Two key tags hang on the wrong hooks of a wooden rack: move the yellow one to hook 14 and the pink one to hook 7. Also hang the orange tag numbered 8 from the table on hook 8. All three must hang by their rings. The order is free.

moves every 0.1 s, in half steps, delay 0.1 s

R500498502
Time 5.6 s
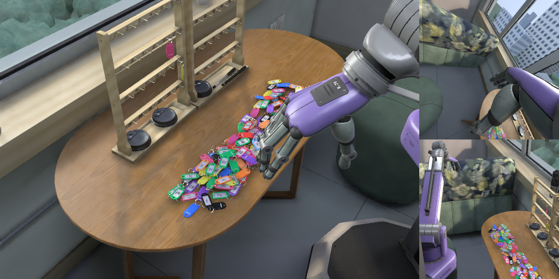C543 R535609348500600500401500485093t515490622i521603619m504605623r487605619l472601598e578572369

Rm500499500
Ri498500500m500485501r500493502l500498501
Ri496500500m500461494r500464501l501481507
Ri495500500m501443477r501442485l504457503
Rm502451466r503441464l509441481
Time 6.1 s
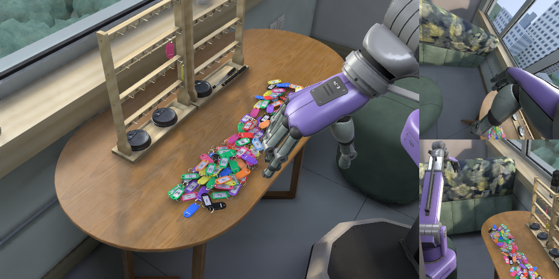C543 R534609348500600500401500485085t515490622i518603619m504576621r487581622l472589604e578572369

Rm502472471r504464462l509454467
Rm501490485r503486474l506477471
Rm501497494r501498490l503494489
Rm500499498r500499494l502498495
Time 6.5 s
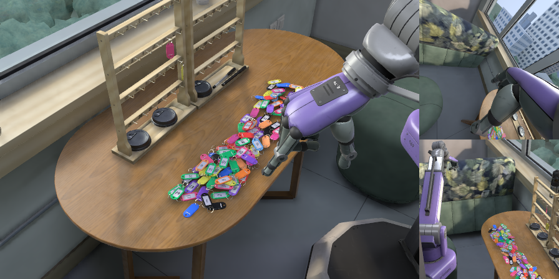C543 R534609348500600500401500485065t515490622i516603619m506537588r491532582l481534574e578572369

R495510514498504500500t500504500i500497501r500499497l501499497
R484530529498512500500t500508500i499494502
R469554552496520498500t500510500i499491502
R456576569496528498500t500510499i499490502
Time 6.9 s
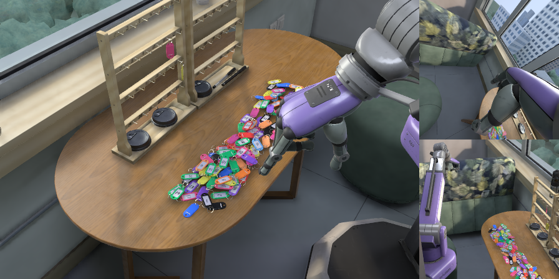C543 R531614353501600499400500492054t515498622i515597620m506536587r491532578l481532571e576577372

R451588581494532498500t500509496i500491498
R451594585494534496500t500511489i500491493
R453596589494536496500t500510487i500491487
R456596592496536498500t501509489i501491486
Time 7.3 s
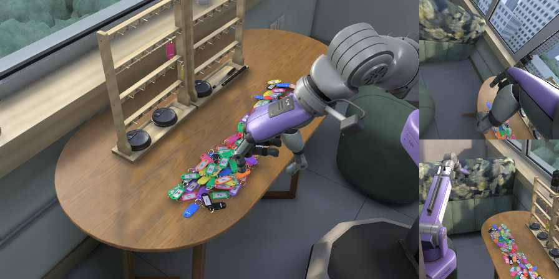C543 R522632368503600494401504514033t515512612i515584614m506536587r491532578l481532571e569592382

R460598594496536498500t501509493i502490491
R464598596496536498500t502509495i502490496
R468596596496536498500t500503499i500498499m500500499r500500499
R474596599496534498500t500510497i501491497m500499497r500499496l501499497
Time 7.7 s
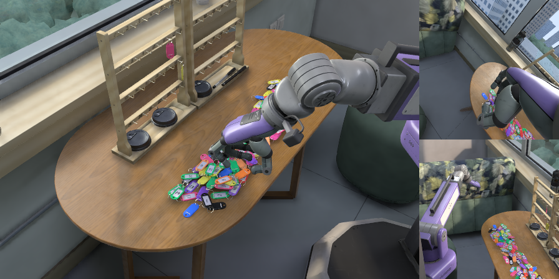C543 R515652386503599490407507537018t517521605i517574605m506536587r491532578l481532571e563607393

R478598599496534498500t500502499i500498500m500501500r500500499l501500500
R484598601496534498500t501504499i501495499m500500499r500500499l501500500
R490596602496536498500t501498500i500502501m500501502r500500502l500501502
R494596602496536498500t500499500r500500501
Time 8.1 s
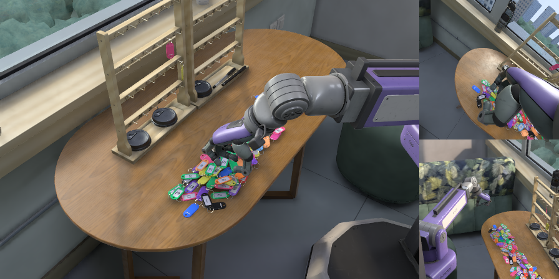C543 R511671405503599486418510557012t517526604i518570604m506536586r492531577l482532570e559622405

R498596602496536498500
R502596602496536498500l501500500
R508592601496534498500
R512590599496534498500
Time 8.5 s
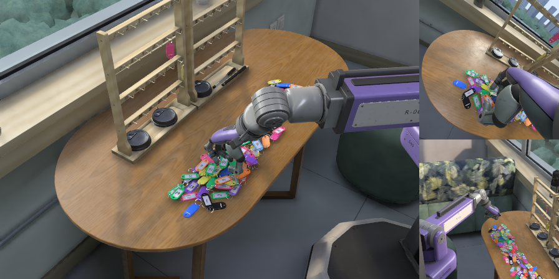C543 R511689424501598482434514574014t517525604i517571605m506537587r492531578l482532571e557636418

R513576585498528498500
R512558565498522498500
R508532539500514500500
R505514518
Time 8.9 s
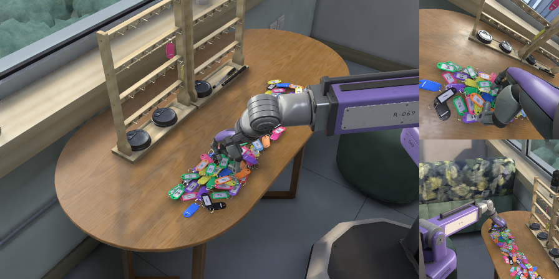C543 R513701437499598480446517582014t517525604i517571605m506537587r492531578l482532570e557644426

hold
hold
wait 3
R500496500
hold
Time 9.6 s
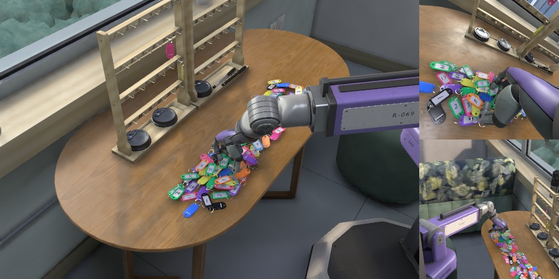C543 R513702438498598480447516583014t517525604i517571605m506537587r492531578l482532570e557646427

hold
R502500502
hold
hold
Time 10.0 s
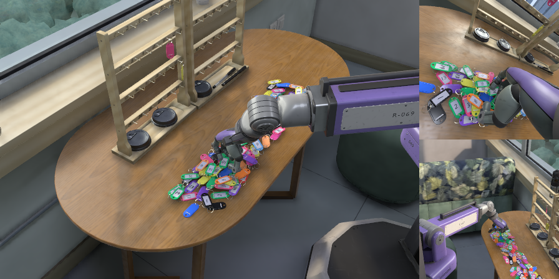C543 R513702438498598480447516583014t517525604i517571605m506537587r492531578l482532570e557646427

R494502494504498492500t500502500i500497500
R483508483513498483500t500504499i500495499m500499499r500500498l501500499
R472516472522498473500t500501500i500499500m500499500r500500499l501500500
R468522466526498469500t500501500i500498500
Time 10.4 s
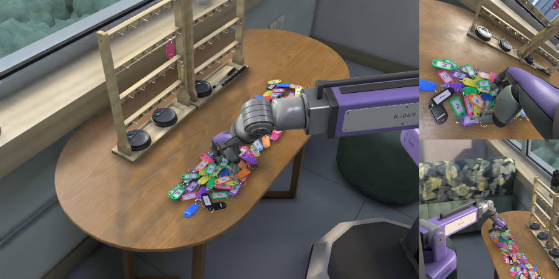C543 R511703435508599488448515584010t517527603i518568605m506536586r492532577l482532570e550647422

R476526472520498475500t501506498i501493497m500499497r500499497l501500498
R491530485511498487500t500500501i500500501m500501500r499500500l500500501
R502526496504500494500i500502501m500501501r500500501
Rt500497501
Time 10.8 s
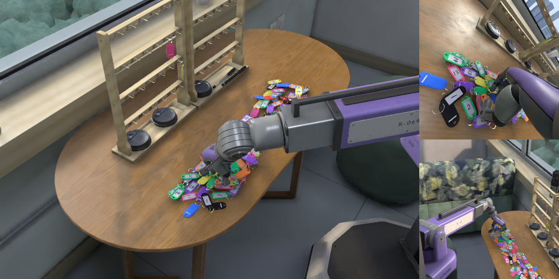C543 R508709432519598497448513585007t517529603i518566604m506536586r491531577l482532570e541651415

hold
hold
R502500502
R502502502
R502506502
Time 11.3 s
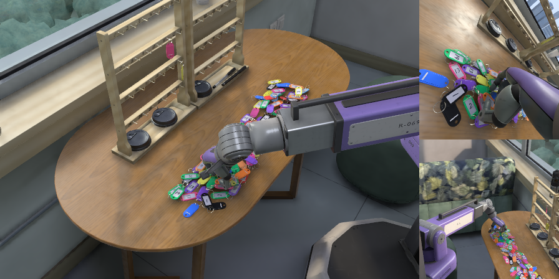C543 R509710432520598497449513585010t518527604i518568605m506536587r492531578l482532571e541653415

R502508500
R502508500500500502500
R504508500
R504508502
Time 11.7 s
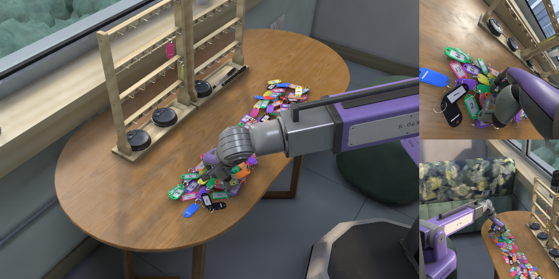C543 R509712432519598497449512585010t518527604i518568605m506536587r492531578l482532571e541654415

hold
hold
hold
hold
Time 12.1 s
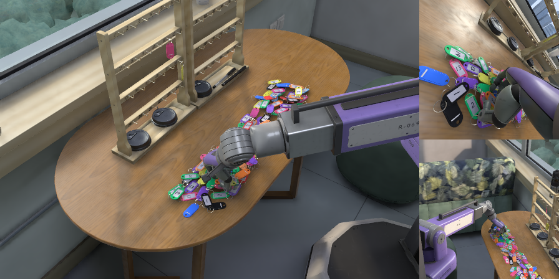C543 R509712432519598497449512585010t518527604i518568605m506536587r492531578l482532571e542655415

hold
R500500500t500502500i500498500
Rt500505500i500495499
hold
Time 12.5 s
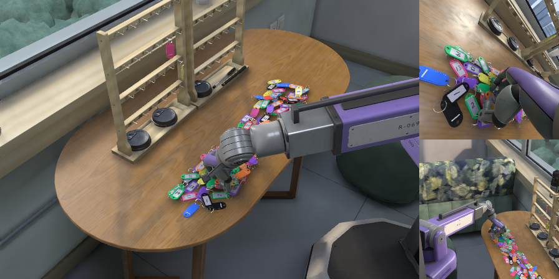C543 R509712432519598497449512585007t518529604i518566605m506536587r492531578l482532571e541655415

Ri501495499
Rt500498500i500499500
Rt500500499i500498499m500499498r500500498l501500499
Rt501504498i501496498m500498496r500499496l502499497
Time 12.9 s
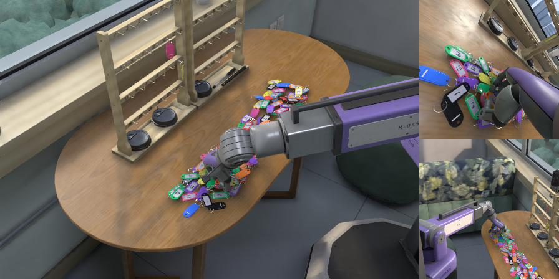C543 R509712432519598497449512585005t518530604i518563605m506536587r492531578l482532571e541655415

Ri501495498m500498496l502499496
Rt500506498i501494498m500498496r500499496l502499496
Rm500498496r500499496l502499496
Rt500506498m500499496r500499496l501499496
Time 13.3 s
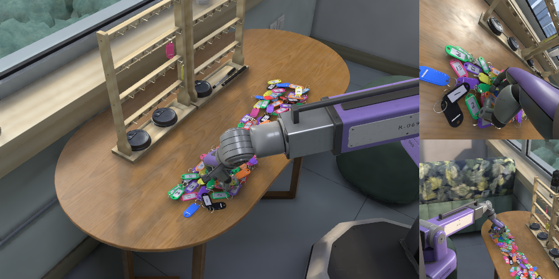C543 R509712432519598497449512585002t518531604i519562604m506534582r492530574l483530566e541655415

Ri501494497m500499496r500499496l501499496
Rm500499496r500499496l501500497
Rm500499496r500499496l501500498
Rm500499496r500499496l500501498
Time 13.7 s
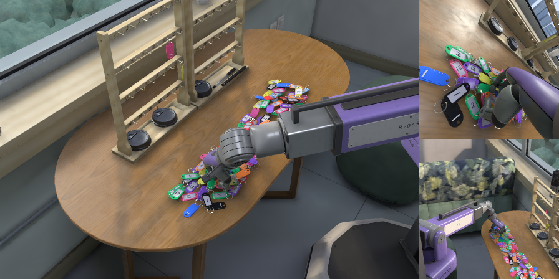C543 R509712432519598497449512585001t518532605i519562605m507532577r492529570l484529561e541655415

R500490500t500505497m500499496r500499496
R500480502
R498470502m500500497r499500497l500501498
R498466502
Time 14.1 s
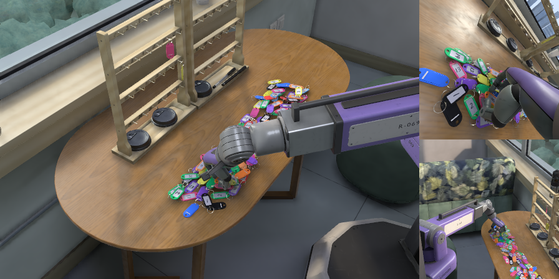C543 R509709432519598497448512585000t518532605i519562605m507531572r492528566l483530558e541652415

R498460502500502498500
R498460502m500501499r500501498
R498474502
hold
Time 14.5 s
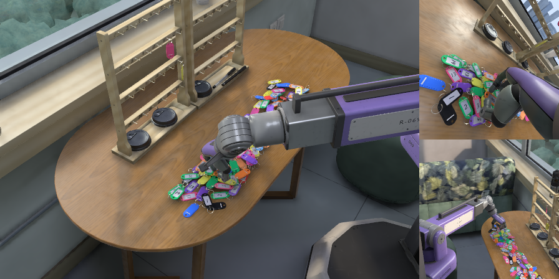C543 R508703432520598497449513585000t518532605i519562605m507532570r492529564l483531557e540648415

hold
R500468502498496500500
R498438504494490498500
R489428513488472493500
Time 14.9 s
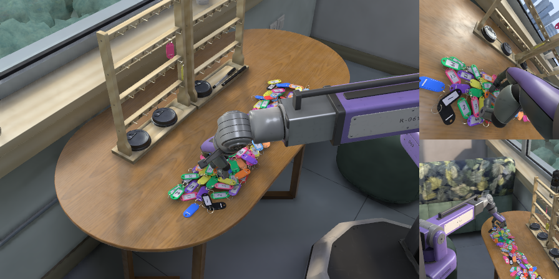C543 R508699432520598497448513584001t518532605i519562605m507532570r492529564l483531557e540646415

R479442523481450491500
R472452528479434491500
R472454528478428495500
R472456528482424501500
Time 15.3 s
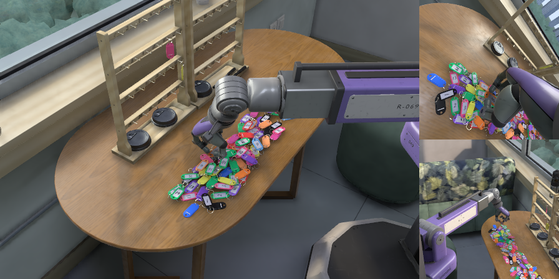C543 R503687437529596494421527555001t518532605i519562605m507532570r492529564l483531557e538632428

R472456528486424507500
R474456527491424515500
R476456527495424520500
R478458527499426524500
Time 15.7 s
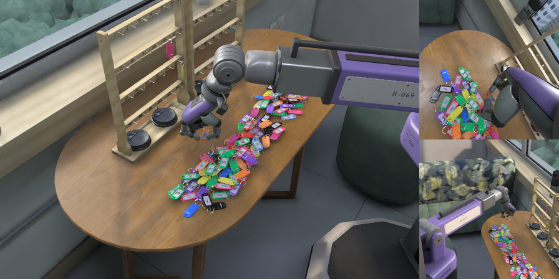C543 R498679442523597501403523506001t518532605i519562605m507532570r492529564l483531557e538625441

R478458527502428528500
R478458527508430535500
R480458527512434539500
R480458525515438543500
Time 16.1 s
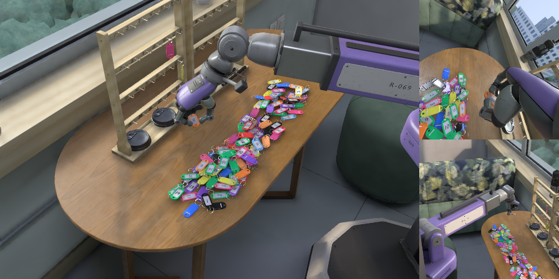C543 R492670447499599511408503461001t518532605i519562605m507532570r492529564l483531557e542622451

R480458527519440545500
R480458527525444548500
R480460529529448552500
R480462529531454554500
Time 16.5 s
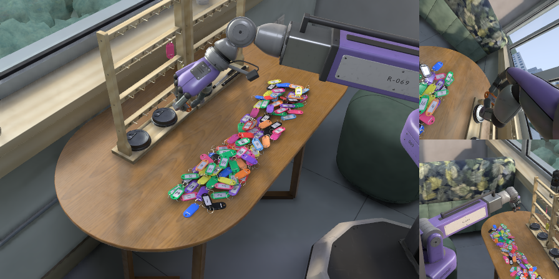C543 R488663452467593518428488432001t518532605i519562605m507532570r492529564l483531557e545621457

R480462529535458554500
R478462529539462556500
R478462529543466559500
R476462531545472559500
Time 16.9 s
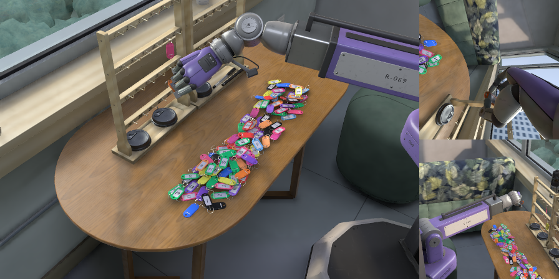C543 R482655457431569524455485412001t518532605i519562605m507532570r492529564l483531557e550624463

R472464530545480555500
R458472538536488542500
R445480543524494530500
R443490545511496515500
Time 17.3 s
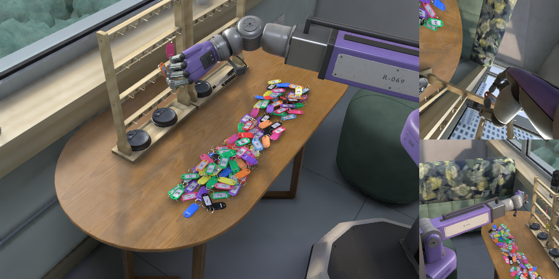C543 R473647465410534528470498405001t518532605i519562605m507532570r492529564l483531557e548628469

R452496537
R471498522
hold
hold
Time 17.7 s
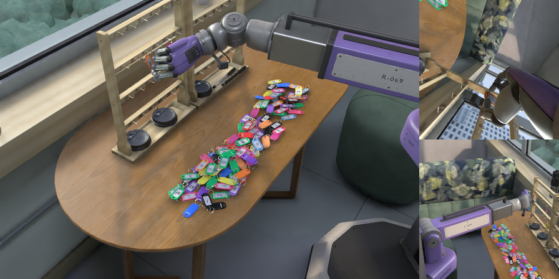C543 R466646470409531527471499404001t518532605i519562605m507532570r492529564l483531557e542629474

hold
hold
R499498514
R496498528
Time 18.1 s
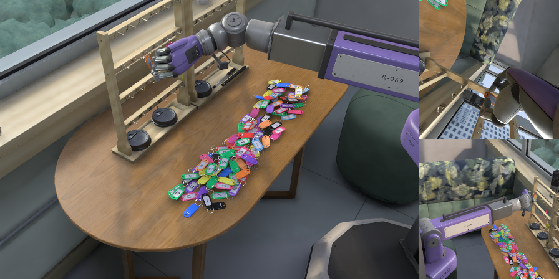C543 R466646471409531528471499404001t518532605i519562605m507532570r492529564l483531557e542629474

R492498536
R488500531
R487502523
R487506513
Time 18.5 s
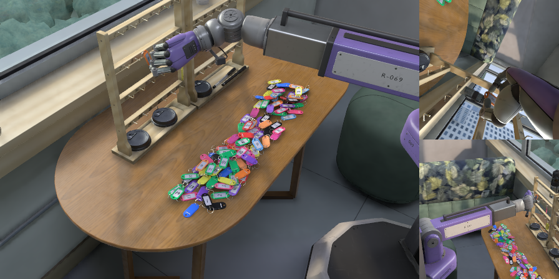C543 R464647477409531527471499404001t518532605i519562605m507532570r492529564l483531557e539629480

R494510506
R500512500
R504510496
R506508494
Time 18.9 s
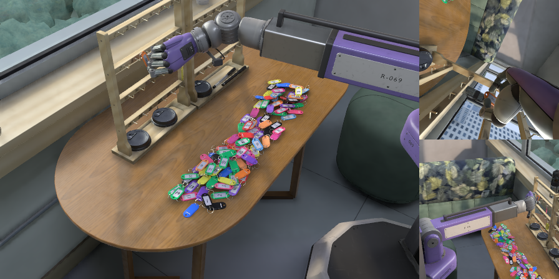C543 R463649478409531527471499404001t518532605i519562605m507532570r492529564l483531557e538630481

R506508492502500500500
R504510492
R500512492
R496512494
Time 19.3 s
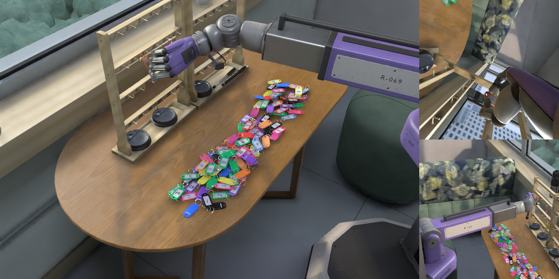C543 R463651476409531528471500404001t518532605i519562605m507532570r492529564l483531557e539632479

R494514494
R494514496
R494514498
R492514498t499506496r500500498
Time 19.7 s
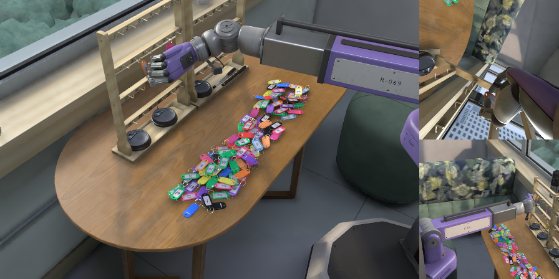C543 R462654475409531528471500404001t518532605i519562605m507532570r492529564l483531557e538635478

hold
hold
hold
hold
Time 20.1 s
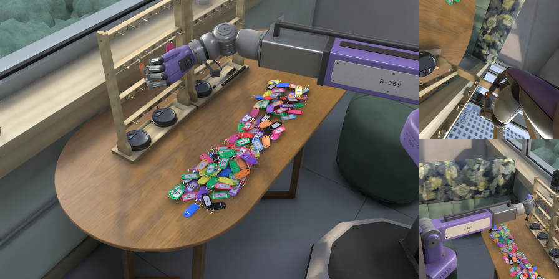C543 R461656475409531528471500404000t518532604i518563605m507532570r492529564l483531556e537636478

hold
Rt500503498i501496498r500500499
Rt500501500i500499500r500500499
Rt500499500i500501500r499500500
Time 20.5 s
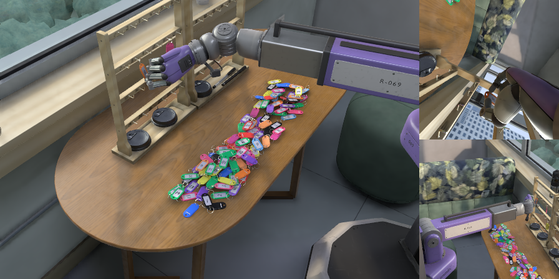C543 R461655475409531528471500404000t518532604i519563605m507532570r492529564l483531556e537636478

Rr499500500
Rt500498500i500502500r500500499
Rt500496500i499504500m500501507r500500504l500500502
Rt500493501i499507500m500501511r500499506l500500509
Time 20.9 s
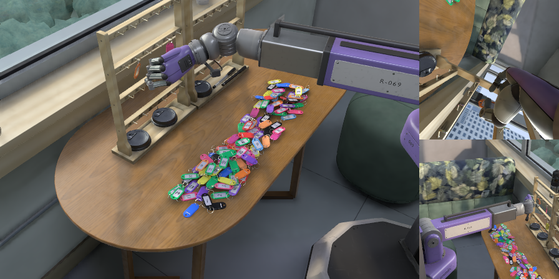C543 R461655475409531528471500404003t517531604i518565605m507532570r492529564l483531557e537636478

Rt500493500i499507500m500502511r499501509
Rm500503508l500501508
Rm500503506r500501504
Rr500501503l500502504
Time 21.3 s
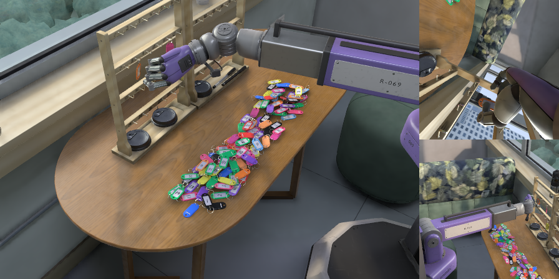C543 R461655475409531528471500404015t518523604i517572605m507535583r491530574l482531566e537636478

Rr500501502l500501502
Rm500500501r500501502l500501502
R504498500l500500502
R508498496r500501501
